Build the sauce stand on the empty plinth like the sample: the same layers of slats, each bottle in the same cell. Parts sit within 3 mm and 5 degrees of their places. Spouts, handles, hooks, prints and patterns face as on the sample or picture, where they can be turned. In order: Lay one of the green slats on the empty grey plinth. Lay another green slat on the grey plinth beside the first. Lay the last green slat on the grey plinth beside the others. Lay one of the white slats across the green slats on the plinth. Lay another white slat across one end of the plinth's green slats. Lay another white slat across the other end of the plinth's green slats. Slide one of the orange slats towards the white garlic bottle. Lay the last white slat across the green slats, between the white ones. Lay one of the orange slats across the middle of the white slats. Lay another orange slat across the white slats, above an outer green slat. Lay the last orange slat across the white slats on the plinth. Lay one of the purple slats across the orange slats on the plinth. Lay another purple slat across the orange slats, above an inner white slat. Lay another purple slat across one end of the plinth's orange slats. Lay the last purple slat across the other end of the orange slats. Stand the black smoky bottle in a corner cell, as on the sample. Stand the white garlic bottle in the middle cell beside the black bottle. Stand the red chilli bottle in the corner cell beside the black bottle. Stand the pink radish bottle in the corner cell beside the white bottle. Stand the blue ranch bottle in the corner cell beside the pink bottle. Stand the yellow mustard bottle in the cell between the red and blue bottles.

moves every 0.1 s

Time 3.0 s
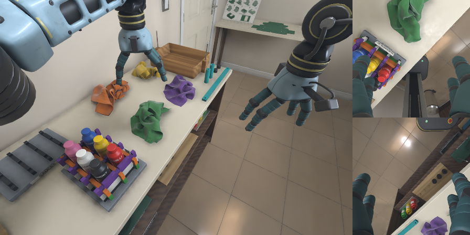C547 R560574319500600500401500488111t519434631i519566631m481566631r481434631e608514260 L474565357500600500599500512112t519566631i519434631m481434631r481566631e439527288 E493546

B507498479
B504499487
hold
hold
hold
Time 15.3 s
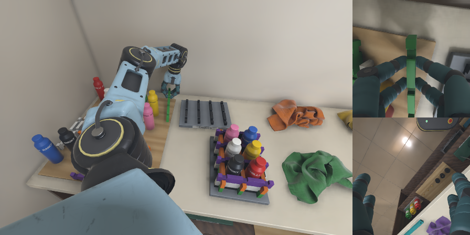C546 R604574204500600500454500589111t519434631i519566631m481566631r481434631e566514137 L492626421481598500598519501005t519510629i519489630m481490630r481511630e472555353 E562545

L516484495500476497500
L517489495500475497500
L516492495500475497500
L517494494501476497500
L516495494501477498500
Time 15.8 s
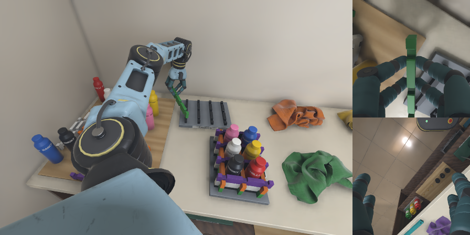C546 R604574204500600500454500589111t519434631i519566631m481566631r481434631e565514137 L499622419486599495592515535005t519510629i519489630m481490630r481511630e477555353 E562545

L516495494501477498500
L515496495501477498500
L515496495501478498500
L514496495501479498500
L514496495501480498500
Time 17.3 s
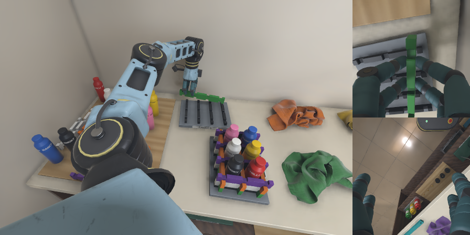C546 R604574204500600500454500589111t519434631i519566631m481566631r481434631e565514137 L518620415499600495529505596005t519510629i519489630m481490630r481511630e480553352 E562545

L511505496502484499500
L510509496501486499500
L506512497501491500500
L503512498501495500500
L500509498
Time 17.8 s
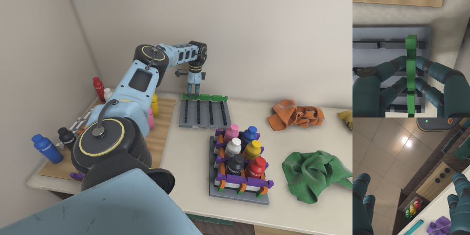C546 R604574204500600500454500589111t519434631i519566631m481566631r481434631e565514137 L522624414500600497511503599005t519510629i519489630m481490630r481511630e481554352 E562545

hold
hold
hold
hold
L500500499499500500500
L500501500497500499500
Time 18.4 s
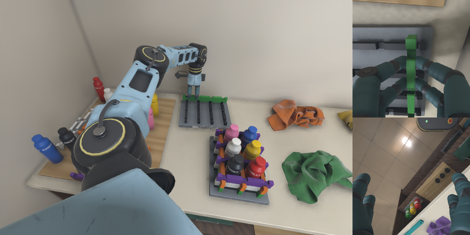C546 R604574204500600500454500589111t519434631i519566631m481566631r481434631e565514137 L522626414500600497510503599005t519510629i519489630m481490630r481511630e481555352 E562545

L500503501496499499500
L500504501495499499500
L501507501
L501509500498500500500
L501511499t500474484i500541466e530521492
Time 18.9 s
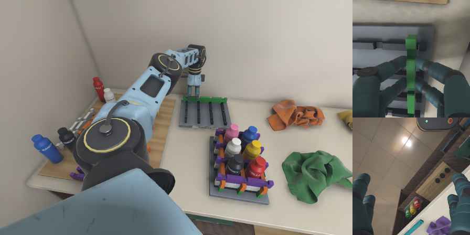C546 R604574204500600500454500589111t519434631i519566631m481566631r481434631e565514137 L522628415501600491510509599005t519510629i519489630m481490630r481511630e491560351 E562545

L500511498e527521490
L499511497e514513495
L498510496e498504501
Le493499504
L498503497
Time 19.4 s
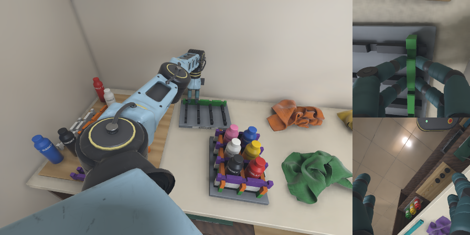C546 R604574204500600500454500589111t519434631i519566631m481566631r481434631e565514137 L522633415500600491510509599005t519511629i519490630m481490630r481511630e495565349 E562545

hold
hold
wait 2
Lt500486494i500524487m500524487r500476487
Lt500501500i500501500m500501500r500501500
Lt500502500i500498500m500498500r500502500
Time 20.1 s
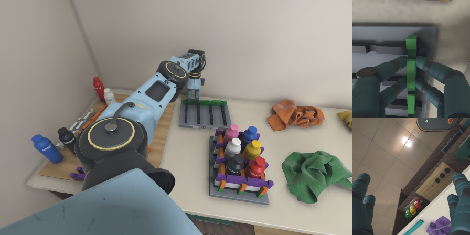C546 R604574204500600500454500589111t519434631i519566631m481566631r481434631e565514137 L522633415500600491510509599007t519512630i519489630m481489630r481512631e494564349 E562545

Lt500502500i500497500m500497500r500502500
hold
hold
L499495499
L499489499
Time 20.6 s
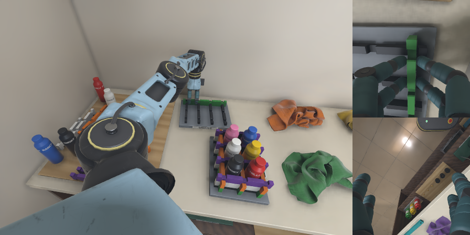C546 R604574204500600500454500589111t519434631i519566631m481566631r481434631e565514137 L522633415500600491510509599012t519514630i519486630m481486630r481515631e495564349 E562545

L499481499
L498475498500499500500
L494470498500496499500i500498500m500498500r500501500
L489467499500492499500t500502500i500497500m500497500r500502500
L482470500500488498500t500502501i500497501
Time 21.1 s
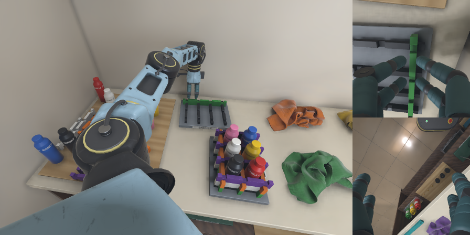C546 R604574204500600500454500589111t519434631i519566631m481566631r481434631e565514137 L521623415501600491506509599013t519515630i519485630m481485630r481515631e487557352 E562545

L476477501501484497500t500503501m500498501r500502501
L471485503501480497500
L468492505502477497500i500499500r500501500
L466496506502476497500m500499500
L466498508502476496500
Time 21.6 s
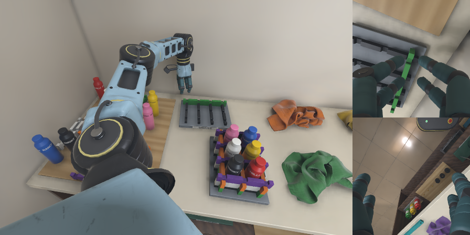C546 R604574204500600500454500589111t519434631i519566631m481566631r481434631e566514137 L510617418507600495477507597018t519517631i519483631m481483631r481517631e471554352 E562545

L466498509502476496500
L466498509503476497500
L466499509503475498500
L466499508503475498500
L467499507504475498500
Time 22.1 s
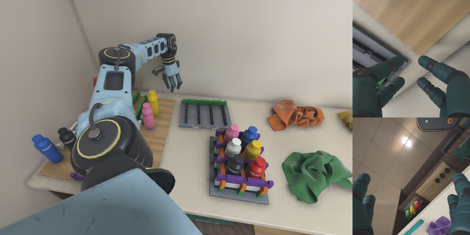C546 R604574204500600500454500589111t519434631i519566631m481566631r481434631e566514137 L495617422513599502444505583019t519517631i519482631m481482631r481517631e459555351 E562545

L467499505504476498500
L467500503504476498500
L468500501504477498500
L469500498504477499500
L470500496503478499500
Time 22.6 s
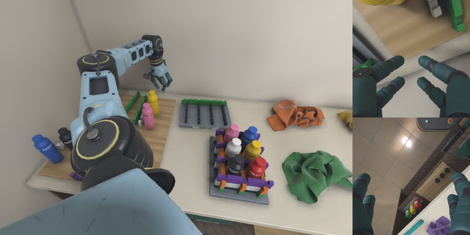C546 R604574204500600500454500589111t519434631i519566631m481566631r481434631e566514137 L482617425513598512419503559019t519517631i519482631m481482631r481517631e447557346 E562545

L471501493503479500500
L472502491503480500500e475510484
L473502488503480500500e474511482
L474503485503481500500e474512480
L475506483503482500500
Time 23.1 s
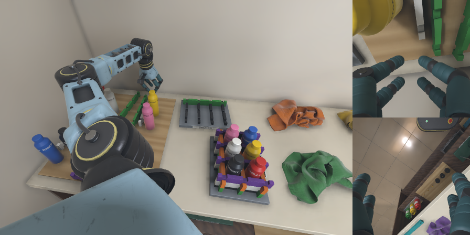C546 R604574204500600500454500589111t519434631i519566631m481566631r481434631e566514137 L470618421508598520405501532019t519517631i519482631m481482631r481517631e436561340 E562545

L478509482503484500500
L483512485502488500500
L490513490501493500500
L495511495
L498507497
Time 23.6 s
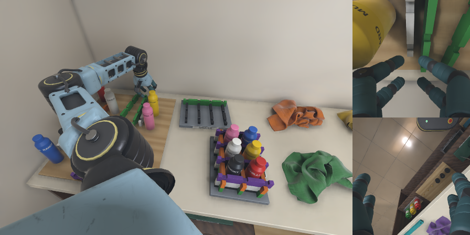C546 R605574204500600500454500589111t519434631i519566631m481566631r481434631e566514138 L464623417504597524401500516019t519517631i519482631m481482631r481517631e430563334 E562545

hold
hold
hold
L499493499
L499485499
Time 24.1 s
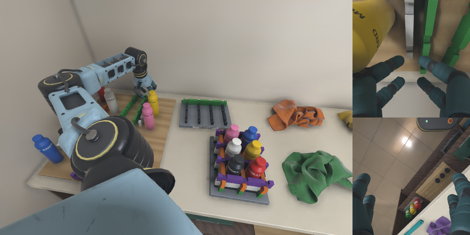C546 R605574204500600500454500589111t519434631i519566631m481566631r481434631e566514138 L463623417504597524401500516019t519517631i519482631m481482631r481517631e430563334 E562545

L498471498
L495460497e497499497
L488459493e494501494
L483468491
L481492490
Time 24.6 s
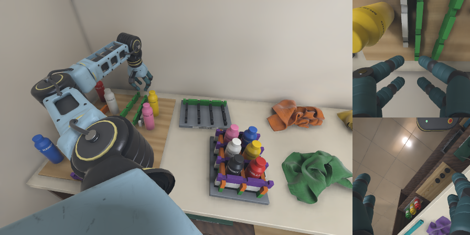C546 R605574204500600500454500589111t519434631i519566631m481566631r481434631e566514138 L459610415505597524401501516019t519517631i519482631m481482631r481517631e427563332 E562545

L483514491
L488532494
L493538496e497508495
L497533497
L499523498
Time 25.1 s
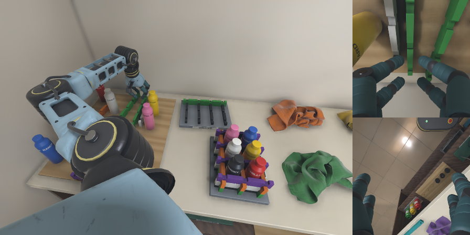C546 R605574204500600500454500589111t519434631i519566631m481566631r481434631e566514137 L455622413504597524401500516019t519517631i519482631m481482631r481517631e425565329 E562545

L500512498
hold
hold
hold
Lt500496500i500505500m500505500r500496500
hold
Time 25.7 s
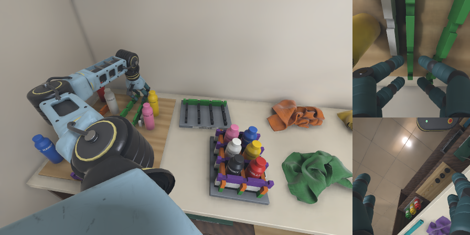C546 R605574204500600500454500589111t519434631i519566631m481566631r481434631e566514138 L455624413504597524401500516017t519517631i519483631m481483631r481517631e425566329 E562545

Lt500495500m500505500r500496500
Lt500495500i500505500m500505500r500496500
Lt500496500i500505500m500505500r500496500
Lt500495500m500505500r500496500
Lt500495500i500505500m500505500r500496500
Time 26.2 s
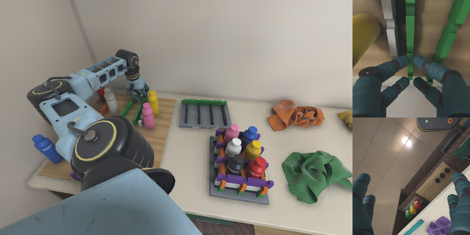C546 R605574204500600500454500589111t519434631i519566631m481566631r481434631e566514138 L455624413504597524401500516002t519509631i519491631m481491631r481510631e425566329 E562545

Lt500495500i500505500m500505500r500496500
Lr500496500
Lt500499499i500502499m500502499r500499499
L500500499t500496498i500506497m500506497r500494498
L501503501i500507497
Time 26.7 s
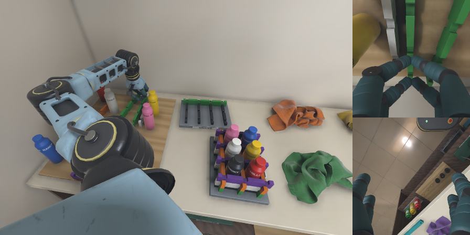C546 R605574204500600500454500589111t519434631i519566631m481566631r481434631e566514138 L456624413504597524401500516000t519506631i519493631m481495631r481507631e425566329 E562545

L502508502i500506498
L502513502t500496499r500495498
L501516501
L500515500500500501500
L500512501m500505498
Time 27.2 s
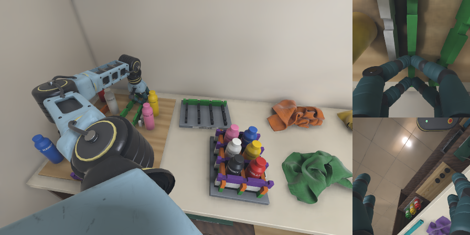C546 R605574204500600500454500589111t519434631i519566631m481566631r481434631e566514138 L456630414504597524401500516000t519506631i519493631m481495631r481507631e427566330 E562545

L500508504t500497498i500505497r500496498
L501503509
L502500514
L503499518t500488494i500518490m500518490r500483491
L503499520t500485492i500523487m500523487r500478487
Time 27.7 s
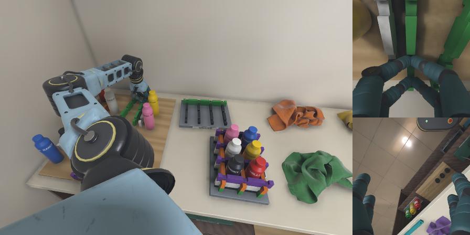C546 R605574204500600500454500589111t519434631i519566631m481566631r481434631e566514138 L457632420504597523401500516000t519505630i519494630m481496630r481507630e431565335 E562545

L503499520m500522487
L503499520i500523487
L503499520r500478488
L503500520
L502499520t500483491i500525485m500524485r500476486
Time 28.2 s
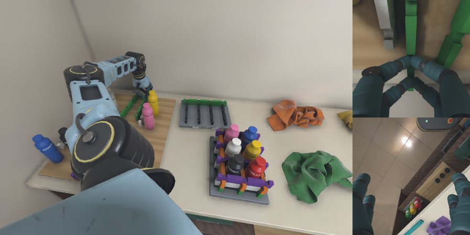C546 R605574204500600500454500589111t519434631i519566631m481566631r481434631e566514138 L459632428504597523401500516000t519505630i519494631m481496630r481506630e440562342 E562545

L501496517
L501493513t500482490i500527483m500526483r500474484
L501490507
L500488502
L500490499
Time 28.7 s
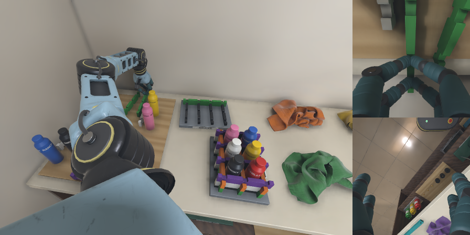C546 R604574204500600500454500589111t519434631i519566631m481566631r481434631e566514137 L459629433504597523401500516000t519505630i519494631m481496630r481506630e446560345 E562545

L499493498
Lt500481489i500530481m500528481r500472482
hold
hold
L500499498
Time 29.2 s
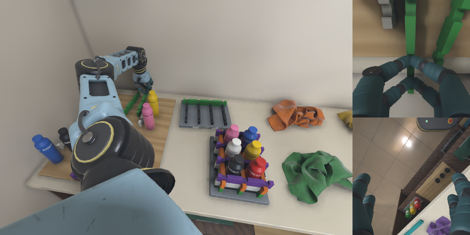C546 R604574204500600500454500589111t519434631i519566631m481566631r481434631e566514137 L459628433503597524401500516000t519505630i519494631m481496630r481506630e446560345 E562545

L500496498
L500491498
L500483498
L500474497
L500467496
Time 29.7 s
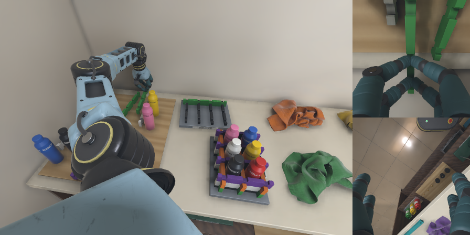C546 R604574204500600500454500589111t519434631i519566631m481566631r481434631e566514137 L459622432504597524401500516000t519505630i519494631m481496630r481506630e444560345 E562545

L500462493t500479488i500531478m500529479r500470480
L500459489t500477485i500535474m500533475r500467476
L501457485t500474482i500538469m500536470r500464471
L501456481t500472480i500541465m500539466r500461467
L501458479t500471478i500542462m500540463r500460464
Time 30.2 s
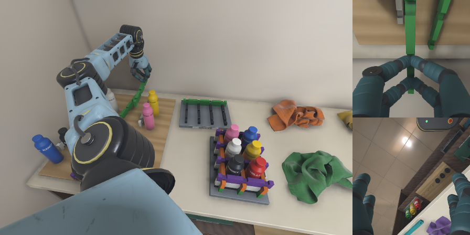C546 R604574204500600500454500589111t519434631i519566631m481566631r481434631e566514137 L460605427504597524401500516000t519505630i519494631m481497630r481506630e439560341 E562545

L501467479
L502480481e490507491
L502492485t500471479e493508493
L501500490
L500500495
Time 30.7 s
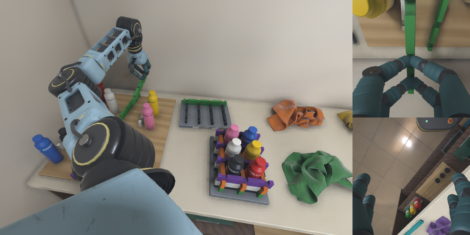C546 R605574204500600500454500589111t519434631i519566631m481566631r481434631e566514138 L460599422503597524401499516000t519504630i519494631m481497630r481506630e434563338 E562545

L500496497
L500493498
hold
hold
hold
hold
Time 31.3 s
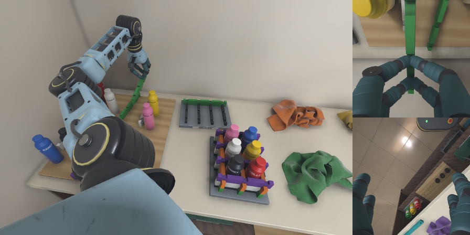C546 R605574204500600500454500589111t519434631i519566631m481566631r481434631e566514138 L461598421503597524401500516000t519504630i519494631m481497630r481506630e434563338 E562545

B497502495
B489508481
B479517463
B472524450
B469526445
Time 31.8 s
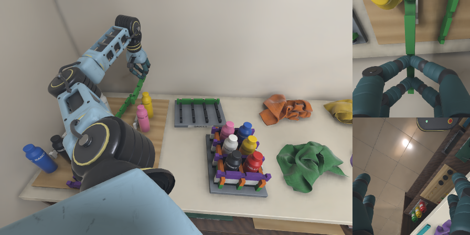C546 R604575204500600500454500589111t519434631i519566631m481566631r481434631e564514137 L459597421503597524401499516000t519504630i519494631m481497630r481506630e432563338 E562545

B471524449
B477518460
B488510478
hold
hold
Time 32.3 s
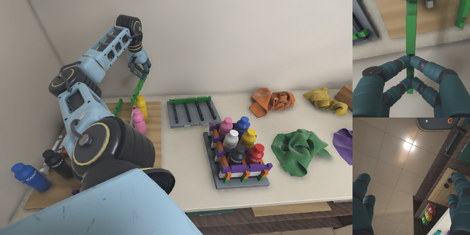C546 R605574203500600500454500589111t519434631i519566631m481566631r481434631e568514137 L461598421504597524401500516000t518504630i519494631m481497630r481506630e436563338 E562545

Lt500473482i500540467m500537468r500462469
Lt500478486i500534475m500531476r500468477
Lt500483491i500527483m500524484r500476485
Lt500486493i500523487m500521488r500479488
Lt500483490i500528482m500525483r500474484
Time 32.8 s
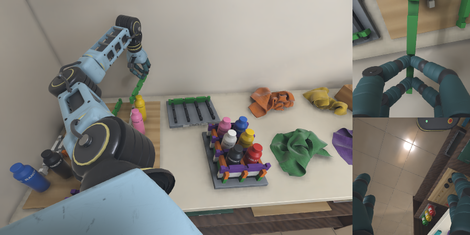C546 R604574204500600500454500589111t519434631i519566631m481566631r481434631e566514137 L460598421504597524401500516000t518505630i519494631m481496630r481506630e435563338 E562545

Lt500479488i500531478m500529479r500470480
L501498498t501478487i500533477m500531477r500469478
Li500533476
hold
hold
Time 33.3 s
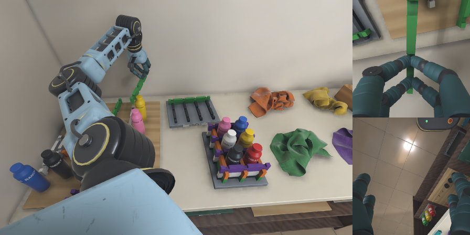C546 R604574204500600500454500589111t519434631i519566631m481566631r481434631e566514137 L460598421503597524401500516000t518505630i519494631m481496630r481506630e434563338 E562545

L499499498
L496502497499499500500t500482489i500529480m500527481r500473482
L491506496497497500500t500495496i500513492m500510493r500489493
L482514493494495501500t500510500i500494499m500491500r500507500
L473522490492492501500t500514501i500487500m500485501r500513501
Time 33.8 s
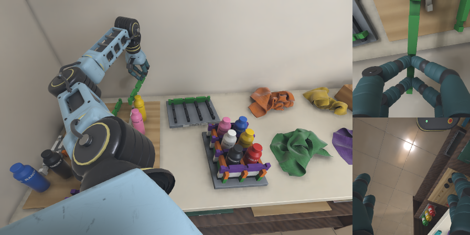C546 R604574204500600500454500589111t519434631i519566631m481566631r481434631e566514138 L458600421503598521401500514000t518507630i519494630m481494630r481507630e434563338 E562545

L465531488489490501500
L460537487488488500500
L461542487488489500500
L466544488489490500500e504506502
L475542491492493500500
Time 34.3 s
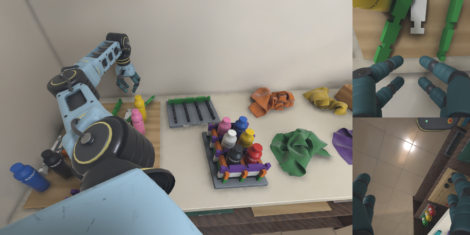C546 R605574204500600500454500589111t519434631i519566631m481566631r481434631e566514138 L443616416500600504400500498021t518519631i519481631m481481631r481519631e434564337 E562545

L485537494
L493527496498498500500
L497518497
L499509498
hold
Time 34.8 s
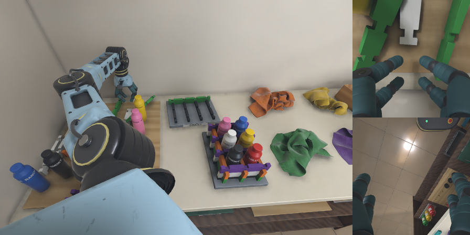C546 R605574204500600500454500589111t519434631i519566631m481566631r481434631e566514137 L439628414500600500400500494022t518519631i519481631m481481631r481519631e435565338 E562545

hold
hold
L501493499500501501500t500499500m500502500r500498500
L504487499500502503500t500496499i500506499m500507498r500493498
L512483500500506507500t500499500i500500501m500501500r500499500
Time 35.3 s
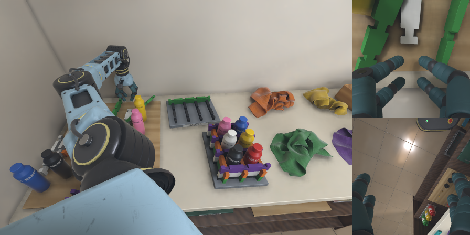C546 R605574204500600500454500589111t519434631i519566631m481566631r481434631e566514137 L440626414498600500400498496017t518517631i519483631m481484631r481516631e435565338 E562545

L520484500499510511500i500501500
L527487499499513514500
L532490499499515516500
L533493498500516518500
L534495498501516518500
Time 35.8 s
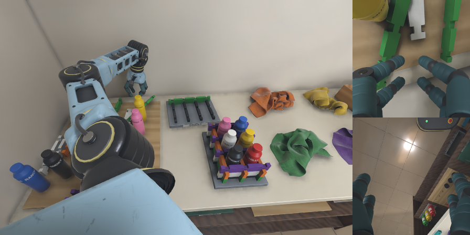C546 R605574204500600500454500589111t519434631i519566631m481566631r481434631e566514137 L451621415476597502404476516018t518518631i519483631m481483631r481517631e439561341 E562545

L533498499502516518500
L533500500502516517500
L532503502503516517500
L530505505504516516500
L525511506504513514500
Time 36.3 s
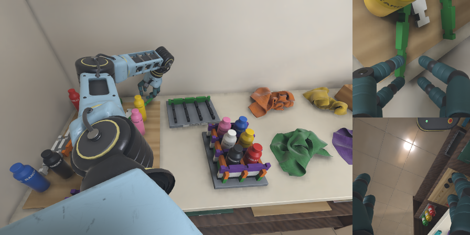C546 R604574204500600500454500589111t519434631i519566631m481566631r481434631e566514137 L464622416454588514420452535018t518518631i519483631m481483631r481517631e446558346 E562545

L519516506504510510500
L511517503502507506500
L505515501
L501510499
hold
